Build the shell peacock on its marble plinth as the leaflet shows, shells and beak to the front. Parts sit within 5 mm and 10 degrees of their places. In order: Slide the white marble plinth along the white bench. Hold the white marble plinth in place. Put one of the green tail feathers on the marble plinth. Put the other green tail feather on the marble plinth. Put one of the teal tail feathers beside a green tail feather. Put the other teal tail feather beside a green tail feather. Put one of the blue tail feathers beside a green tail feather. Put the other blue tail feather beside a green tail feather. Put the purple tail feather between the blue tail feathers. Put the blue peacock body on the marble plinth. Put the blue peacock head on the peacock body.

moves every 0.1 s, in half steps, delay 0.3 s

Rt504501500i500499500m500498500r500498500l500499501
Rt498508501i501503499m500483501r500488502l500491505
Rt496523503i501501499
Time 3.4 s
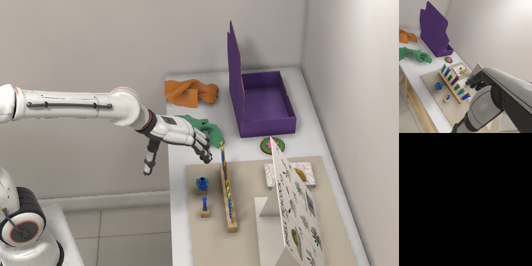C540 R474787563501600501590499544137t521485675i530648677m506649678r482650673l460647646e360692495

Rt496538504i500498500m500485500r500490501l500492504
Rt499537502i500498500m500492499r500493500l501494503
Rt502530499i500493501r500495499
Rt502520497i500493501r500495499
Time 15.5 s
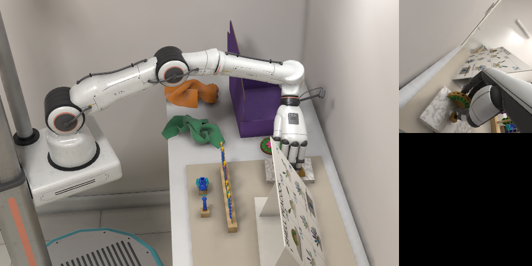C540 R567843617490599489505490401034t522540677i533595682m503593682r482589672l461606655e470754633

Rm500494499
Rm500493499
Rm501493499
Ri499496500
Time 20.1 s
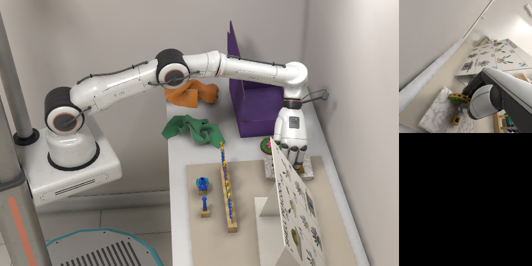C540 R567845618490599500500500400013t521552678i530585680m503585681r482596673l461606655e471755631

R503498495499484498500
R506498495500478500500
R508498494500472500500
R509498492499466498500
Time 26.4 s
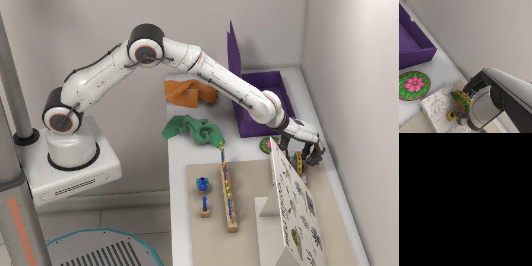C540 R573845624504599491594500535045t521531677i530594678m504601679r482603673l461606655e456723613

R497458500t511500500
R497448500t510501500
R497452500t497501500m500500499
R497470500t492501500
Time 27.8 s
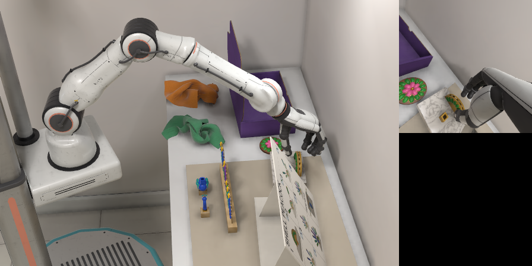C540 R573834624503600491594500534044t525533678i530594678m505602678r482603673l461606655e452719614

R504502502496526511500
R504502502496526511500
R503502503497526513500
R503504500496526511500
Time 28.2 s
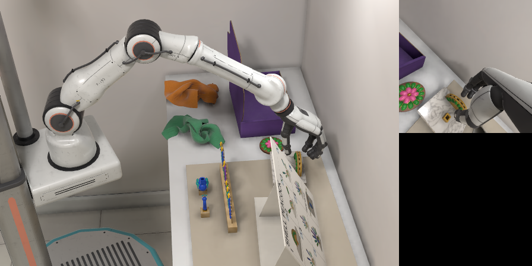C540 R574835625491599491598510516044t525533678i530593678m505602678r482603673l461606655e455722616

R500514500497514505500
R498524501498504501500
R498530501
R498528501
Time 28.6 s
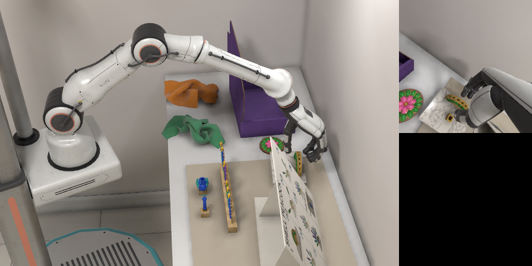C540 R574837625481598492598518497044t525533678i530593678m505602678r482603673l461606655e458727619

R498520501
R497514500
R497508500
R497506500
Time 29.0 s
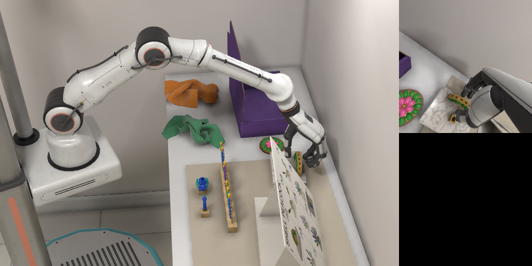C540 R574843626481598492598519496044t525533678i530593678m505602678r482603673l461606655e460729619

hold
hold
hold
Rt492513499i500493500m500491500r500493500
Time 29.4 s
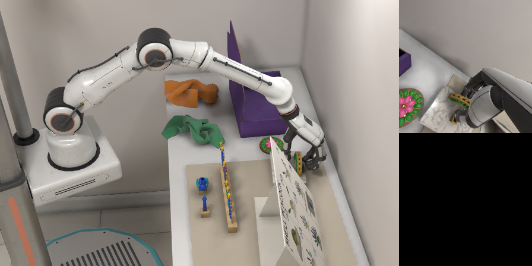C540 R574845626481598492598519496044t525533678i530593678m505602678r482603673l461606655e461730619

Rt494522498i500488498m500492502
Rt498523498i500487497m500492502
Rt503520497i499486496m500491500
Rt506525494i499485495m500490499
Rt507530491i499485494
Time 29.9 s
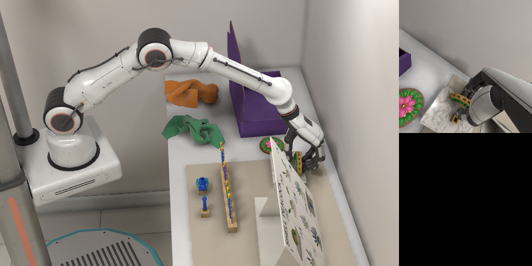C540 R574845626481598492598519496021t519548677i530585677m505595679r482597673l461606655e461730619

hold
Rt507530491m501494498
Rt507530490m501491496
Rt507530490m501488495
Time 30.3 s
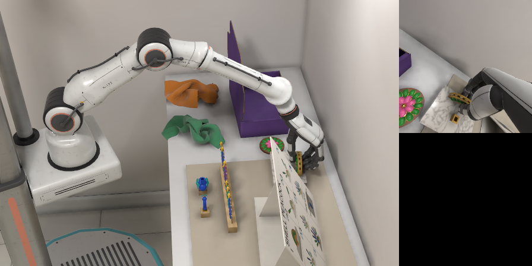C540 R574845626481598492598519496014t520552678i531586677m505588679r482596673l461606655e461730619

hold
hold
R498500501500496500500
R500500503500490500500
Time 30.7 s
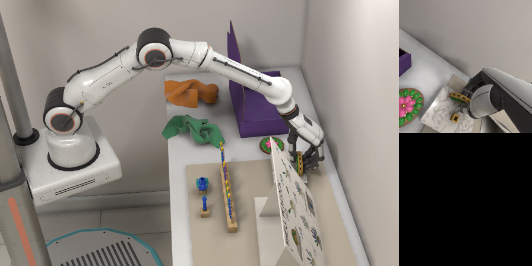C540 R574845626481598491598518496013t521553678i531587677m506588679r482596673l461606655e461730619

R501500504500482500500
R504500507502476499500
R503500510503470500500
R503500513503464500500
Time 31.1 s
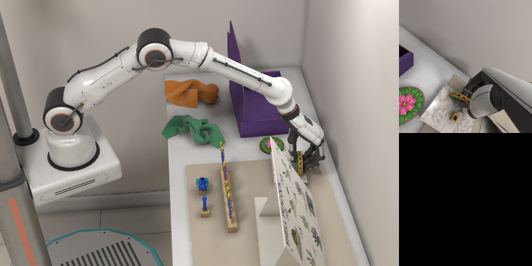C540 R574845626482598490598519503013t522553678i531587677m506587679r482596673l461606655e461730619

R501500514502462499500
R498500517502462499500
R496500517502462499500
R493500516503462500500t496514494m499503501
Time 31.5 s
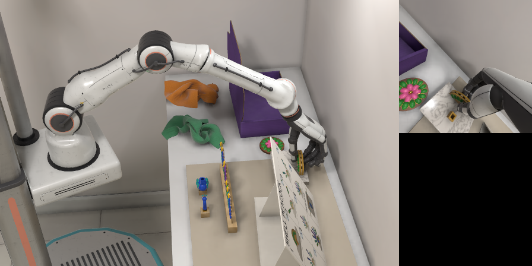C540 R575845627485598486594519527012t525552679i531588677m506583678r482596673l461606655e462731617

R491500515503468500500t491515493m499506502
R492502512503478500500t486517491m499509502
R492500506503486500500t483525488m500504501
R494498502501492502500t483534484m500498499
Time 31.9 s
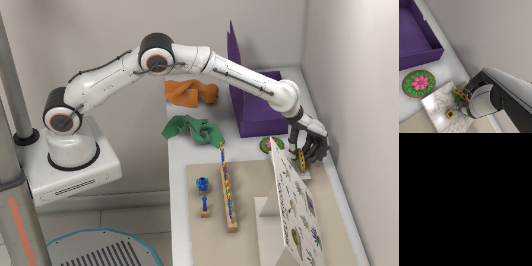C540 R575845629490598482584518550014t527551678i530589677m505584678r482596673l461606655e462732616

Rt485538483
hold
Rt509531488m501493499
Rt515529489m501488497
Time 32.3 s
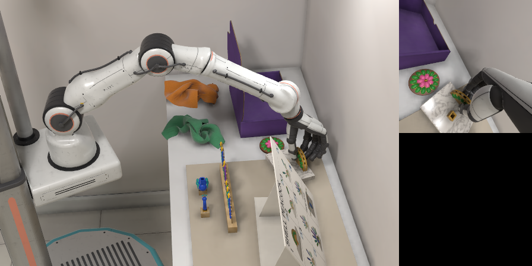C540 R575845630490598482582518555013t514555675i530588677m505589679r482596673l461606655e462732616

Rt515529489
Rt515530488
hold
R497498500500506500500
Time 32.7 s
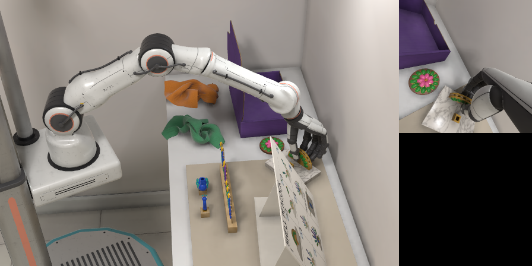C540 R575845630491598482581518556013t516554676i531587677m506590680r482596673l461606655e462733615

R497498500500512500500
R497498497498520501500
R498498494498528501500
R498500491498532501500
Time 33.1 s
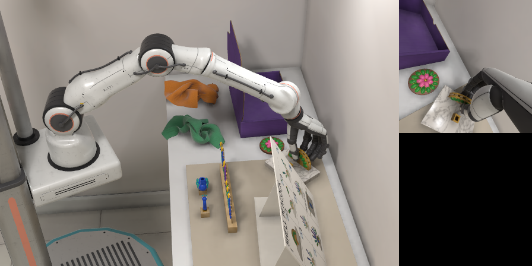C540 R575845630490598483583517553013t517554676i531587677m506590680r482596673l461606655e462732615

R498500488497536500500
R500500487497536500500t514530488
R500500487497534500500t517530488m500487496
R498500488498528501500t519530488i498486495r500498499
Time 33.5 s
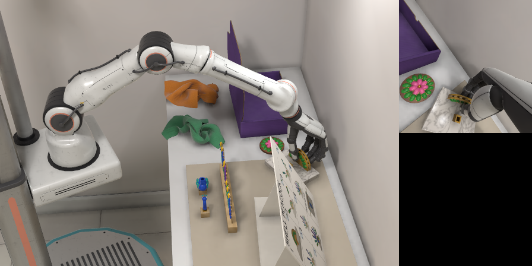C540 R575845629486598486593518533013t516554676i531585677m506591680r482597673l461606655e461731617

R498500491498520501500t521530488r501496499
R499500493497514503500i498487495r501494498
Rt521531487r501492498
hold
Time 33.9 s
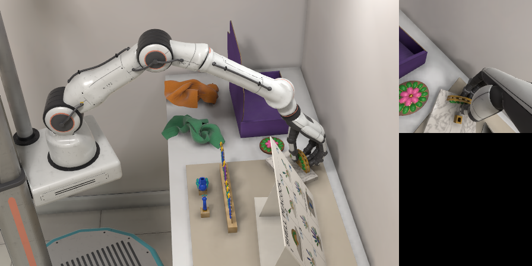C540 R575845628484598489597517516014t517553676i531584676m507592680r482598673l461606655e461730618

hold
R496502501
hold
R496502501500504500500
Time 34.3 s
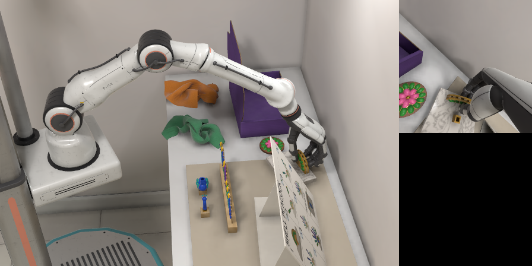C540 R576845627483598489597518514014t520553677i531585676m506591680r483594672l461606655e461731618

hold
hold
Rt508503498i500507499m500510500r500510500
Rt514484499i499507499m500509499r501509499
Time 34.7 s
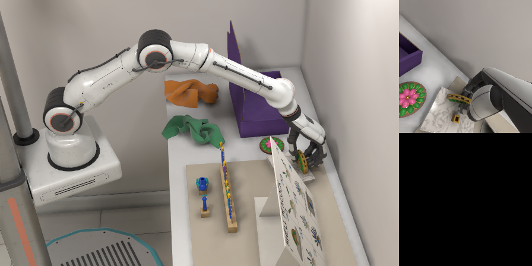C540 R575845627484598489598518513014t522553677i531585676m506590680r483593672l461606655e461730618

Rt514485499i499507500m501508499r502508499
Rt512483499i499508499m501508500r500507500
R498496501t500490500i500505501m500504500r499503501
Rt494497501i500501502m499502499r498501501
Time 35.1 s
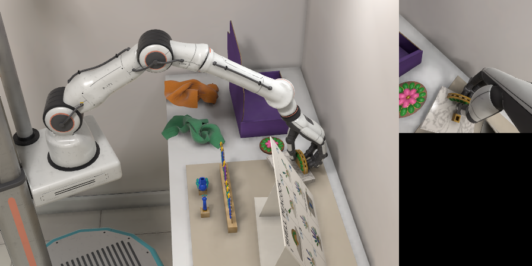C540 R575845627483598489598518512032t534542676i530591675m506599679r484601671l461606655e461731618

Rt492501501i500495501r499498501
Rt495503501i500497501
Ri500499501
hold
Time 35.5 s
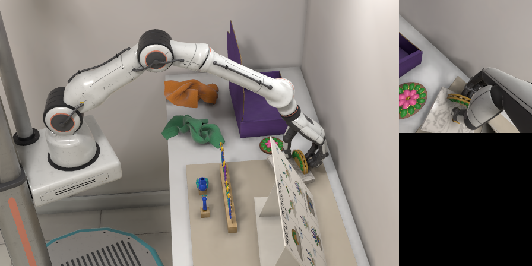C540 R575845627483598489598518512043t532534676i530594677m506602679r483604672l461606655e461731618

hold
hold
R497474500
R493448498497500500500
R477426491492500496500
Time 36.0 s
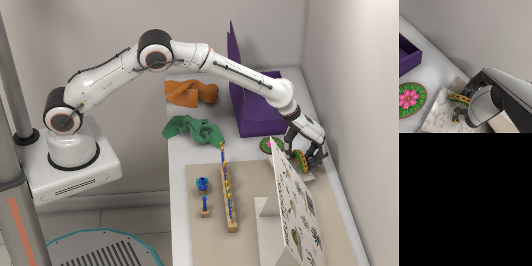C540 R575845627483598489598518512041t530536677i530593678m506602679r483603672l461606655e461731618

R452424483485500494500
R430432472475500492500i500498500
R419450468470498491500m500500499
R415462469468498493500
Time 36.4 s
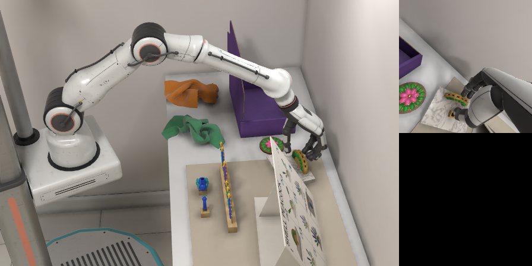C540 R570832625486598483598516511041t530536677i530594678m506602679r483603672l461606655e453720618

R420468472470500491500
R424472474471500493500
R423474476471500493500
R419476474468500493500
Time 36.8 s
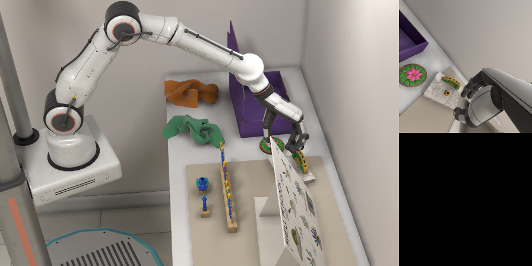C540 R554822617494593463599510508040t530536677i530593678m506602678r483603672l461606655e436706620

R416478474467500491500
R412480475465500492500
R408482477464500491500
R407488478463500489500
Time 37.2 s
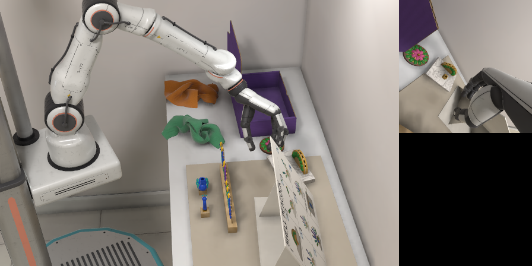C540 R537817610501583444600504507040t530536677i530593678m506602678r483603672l461606655e422698621

R411496480464500491500
R430512485472500494500
R455524490482502497500
R478522495490502500500
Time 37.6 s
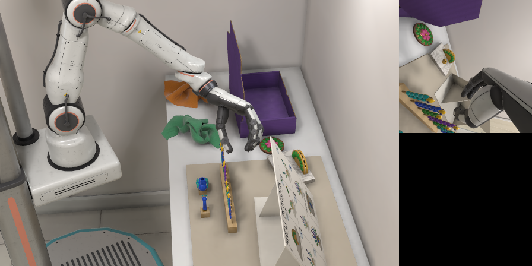C540 R517813605509565425600496508040t530536677i530593678m506602678r483603672l461606655e411694622

R490510498496502501500
R496504498
hold
R499500498
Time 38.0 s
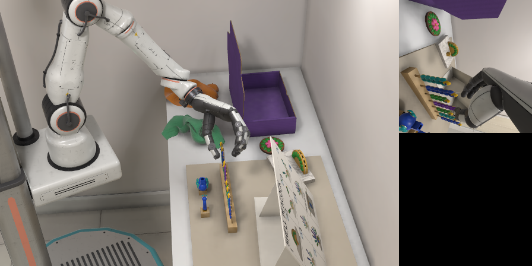C540 R511816603510558419600495508040t530536677i530593678m506602678r483603672l461606655e413695624

hold
hold
R496528501498500501500
R494556505496500501500
R495564504
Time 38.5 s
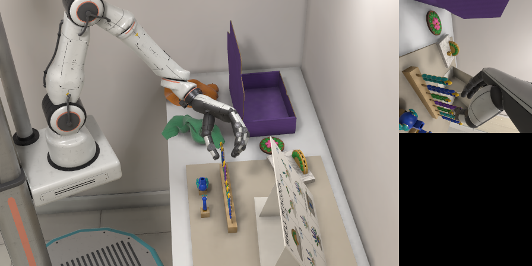C540 R511817603509558419600495508040t530536677i530593678m506602678r483603672l461606655e413695624

R498550501500500500500
R500534500
R499520498
R497512500
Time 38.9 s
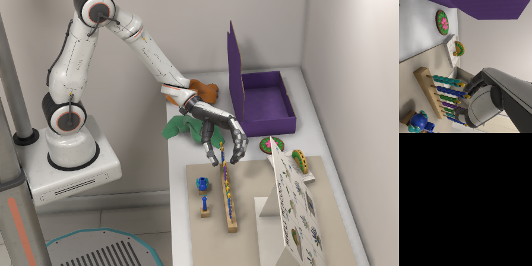C540 R510827604509557418600496508040t530536677i530593678m506602678r483603672l461606655e424700629

R497506500
hold
R499500498
hold
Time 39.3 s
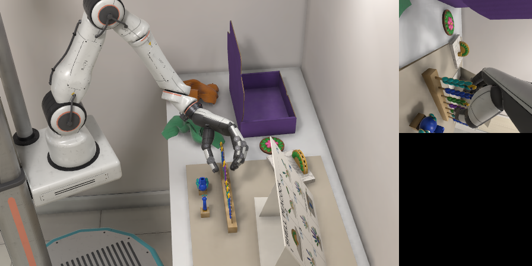C540 R510832604508557418600496508040t530536677i530593678m506602678r483603672l461606655e426701630

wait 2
Rt499509500i500493500
Rt499515500i501489498
Rt499516500i500488497
Rt500511500i500487496
Ri499489497
